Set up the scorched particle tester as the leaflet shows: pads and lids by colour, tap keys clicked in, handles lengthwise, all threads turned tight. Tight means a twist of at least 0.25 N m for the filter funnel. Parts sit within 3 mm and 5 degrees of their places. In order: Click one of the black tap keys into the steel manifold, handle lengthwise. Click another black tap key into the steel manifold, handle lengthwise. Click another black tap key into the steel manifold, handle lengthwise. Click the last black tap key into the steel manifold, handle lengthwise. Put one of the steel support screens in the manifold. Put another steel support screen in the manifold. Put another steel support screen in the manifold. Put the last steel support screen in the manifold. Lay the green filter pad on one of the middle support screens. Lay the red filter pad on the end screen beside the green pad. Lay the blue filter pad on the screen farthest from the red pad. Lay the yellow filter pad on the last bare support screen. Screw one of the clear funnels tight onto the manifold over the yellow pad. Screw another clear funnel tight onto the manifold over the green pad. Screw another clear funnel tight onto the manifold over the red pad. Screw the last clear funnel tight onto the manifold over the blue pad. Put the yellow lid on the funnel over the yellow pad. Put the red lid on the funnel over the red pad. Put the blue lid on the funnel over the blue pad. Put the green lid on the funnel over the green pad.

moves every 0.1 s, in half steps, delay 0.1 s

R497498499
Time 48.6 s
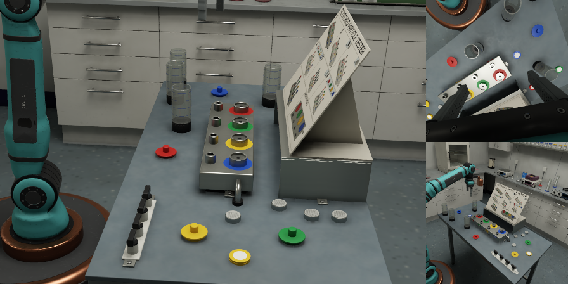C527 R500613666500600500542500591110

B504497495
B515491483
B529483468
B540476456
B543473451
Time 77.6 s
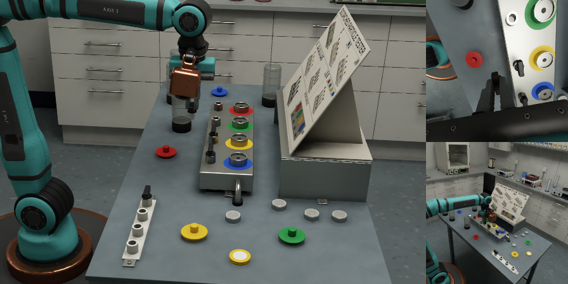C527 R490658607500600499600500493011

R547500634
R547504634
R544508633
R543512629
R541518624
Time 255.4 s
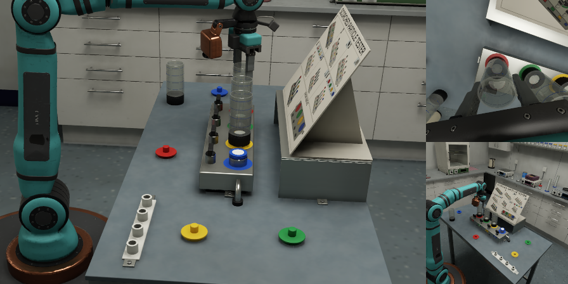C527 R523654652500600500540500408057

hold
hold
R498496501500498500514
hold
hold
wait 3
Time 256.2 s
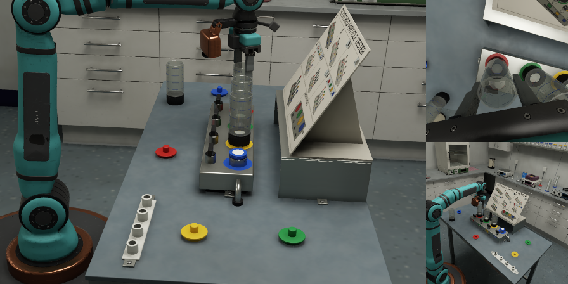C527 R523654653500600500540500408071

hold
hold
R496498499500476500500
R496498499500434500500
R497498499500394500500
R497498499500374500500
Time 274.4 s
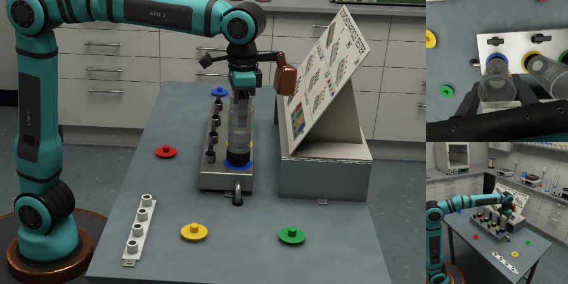C527 R517652570500600500490500599058

R497500499500526500500
R497500499500556500500
R497500499500592500500
R498500501500616500500
R498500501500630500500
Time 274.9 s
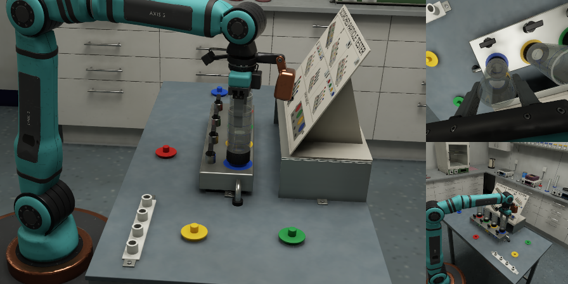C527 R517652570500600500536500593057

R498500501500634500500
R498500501500636500500
R497500499499636498500
R497500499499636498500
R497500499499636498500
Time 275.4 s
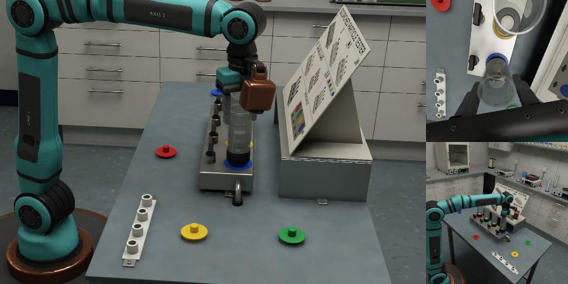C527 R517652570500600500599500516057

R497500499499636498500
R498500501499636498500
R498500501499636498500
R497500499499636498500
R497500499499636498500
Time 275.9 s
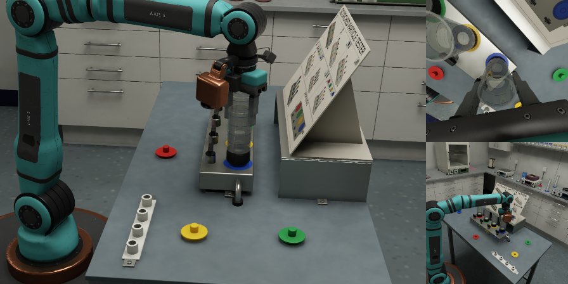C527 R517652570500600500564500423057

R497498499499634498500
R497498499499616498500
R497498499499592498500
R497498499499556498500
hold
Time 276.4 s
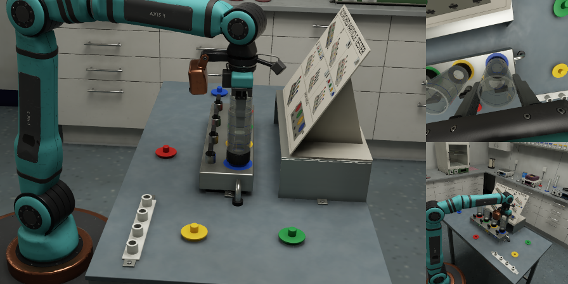C527 R517652570500600500488500401057

hold
hold
hold
R497500499499502498513
hold
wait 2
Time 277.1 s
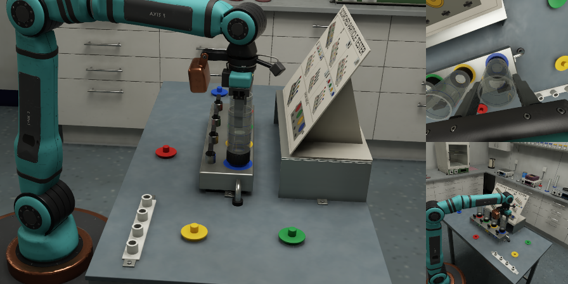C527 R517652570500600500484500401057

hold
hold
R498496501
hold
R498496501498478501500
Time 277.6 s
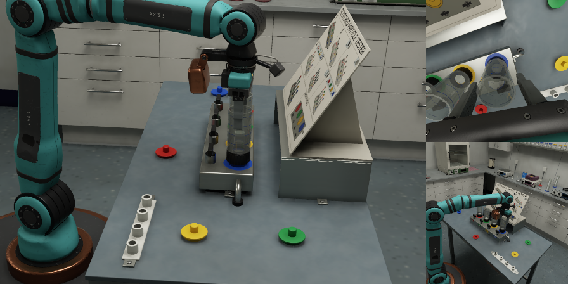C527 R517653570500600500484500401070

R498498501498442501500
R498498501500406500500
R498498501500382500500
R498498501500370500500
R498498501500364500500
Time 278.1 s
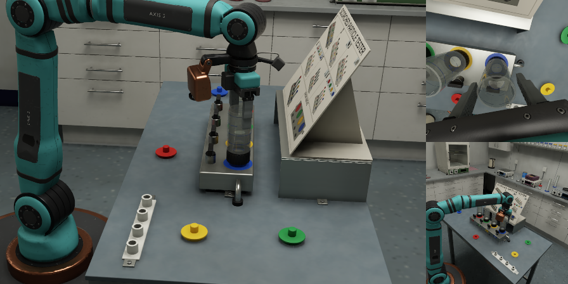C527 R517653570500600500550500413070

R498498501500364500500
R498498501500364500500
R496498501497364499500
R496498501499364498500
R496496501499366498500
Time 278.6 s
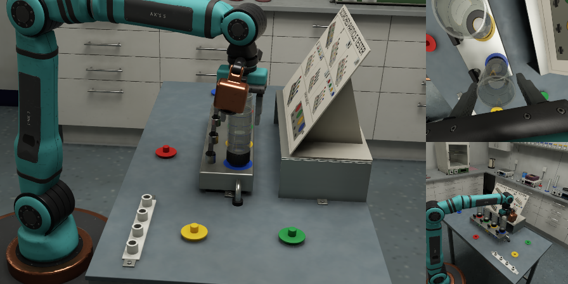C527 R517653570500600500600500501070

R498496501500366500500
R498498501500366500500
R498498501500364500500
R497498499499364498500
R497496499499364498500
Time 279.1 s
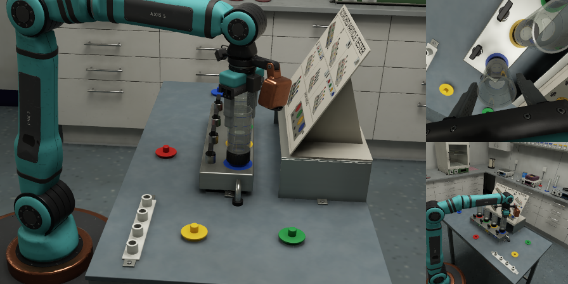C527 R517653570500600500550500587070

R497498499500364500500
R498498501500364500500
R498498501500366500500
R496496501500366500500
R496496501500366500500
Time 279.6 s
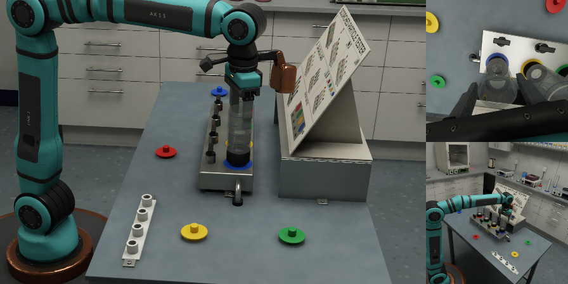C527 R517653570500600500450500587070

R498498501500364500500
R498498501500364500500
R497498499500364500500
R497498499501364502500
R497498499501364502500
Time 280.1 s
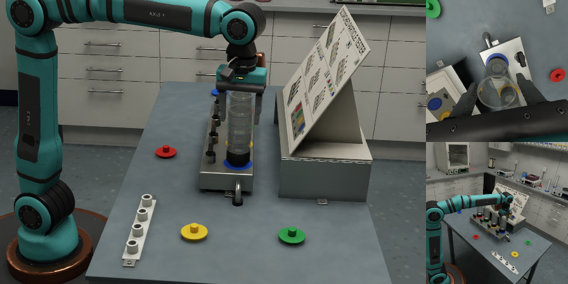C527 R517653570500600500400500500070

R498498501500370500500
R498498501500378500500
R498498501500404500500
R498498501498444501500
hold
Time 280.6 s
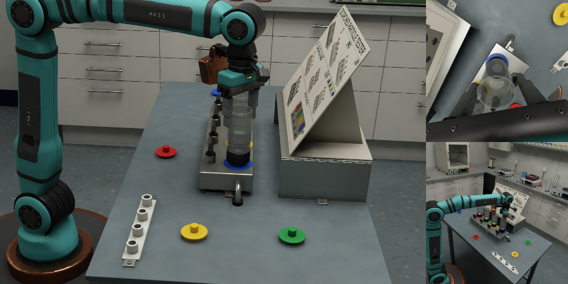C527 R517653570500600500432500427070

hold
hold
hold
R498498501500500500460
R498498501500500500460
R498498501500500500460
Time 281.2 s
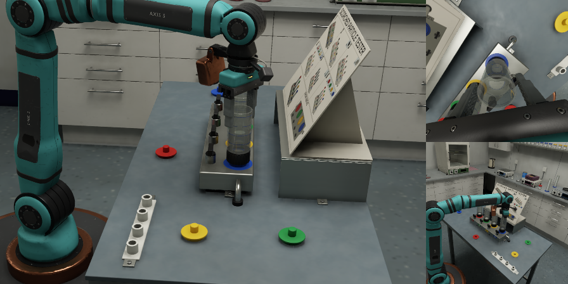C527 R517653570500600499433499425057

R497496499500500500490
R497496499500522500490
R497498499500558500490
R498498501502594499500
R498498501502618499500
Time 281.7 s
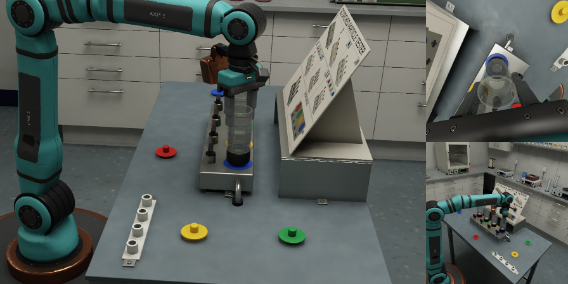C527 R517653570500600499415499447057

R498498501502630499500
R498498501502634499500
R498498501501636497500
R498498501501636497500
R498498501499636498500
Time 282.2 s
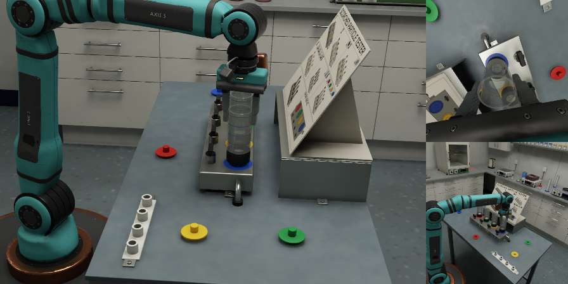C527 R517653570499600500411499545057

R498498501499636498500
R497498499499636498500
R497496499499636498500
R497496499499634498500
R498496501499634498500
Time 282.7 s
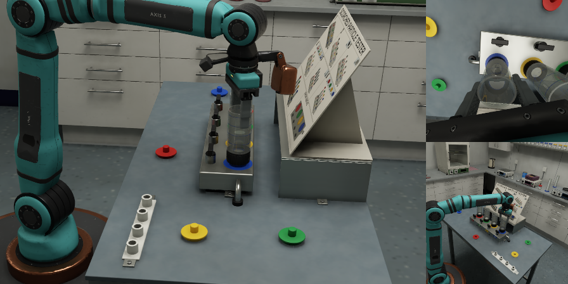C527 R517653570499600501494499600057

R498496501499636498500
R498496501499636498500
R497496499499636498500
R497496499497636499500
R497496499497636499500
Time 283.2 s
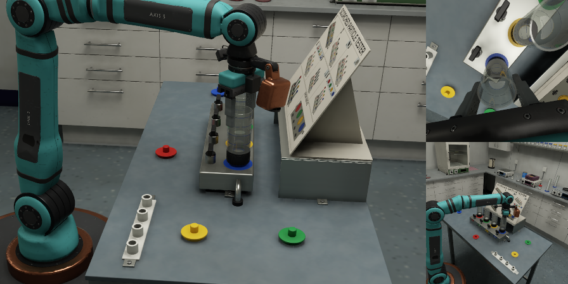C527 R517653570500600501583500555057

R497496499498636501500
R497496499498634501500
R497496499498634501500
R497496499498636501500
R497496499500636500500
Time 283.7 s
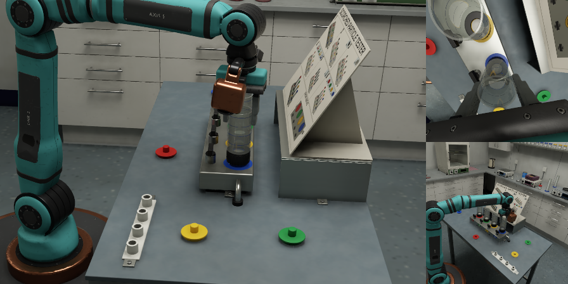C527 R517653570501600500590500456057

R497496499500636500500
R497496499500636500500
R497496499500630500500
R497496499500622500500
R497496499500596500500
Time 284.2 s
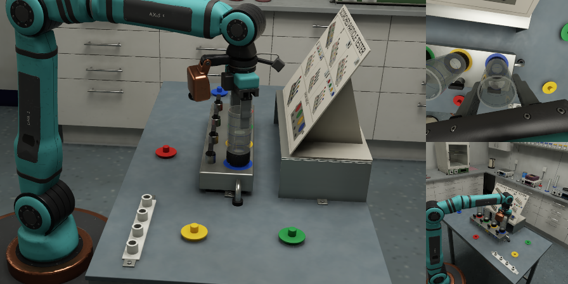C527 R517653570500600500509500400057

R497496499500556500500
hold
hold
hold
R497496499500500500514
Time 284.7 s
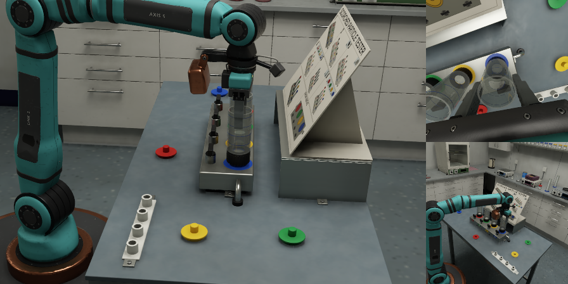C527 R517653570500600499485500401057

hold
hold
hold
R498498501500492500500
R498498501500460500500
R498498501500422500500
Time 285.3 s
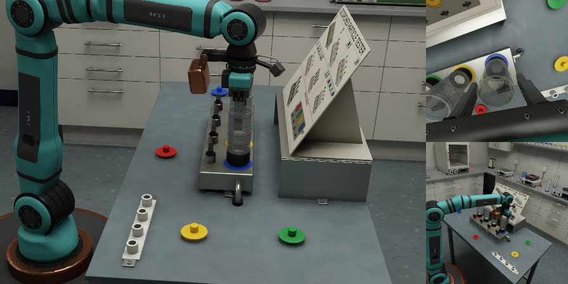C527 R517653570500600500487500401071

R498498501500390500500
R498498501500374500500
R498498501500368500500
R498498501498366501500
R496498501498364501500
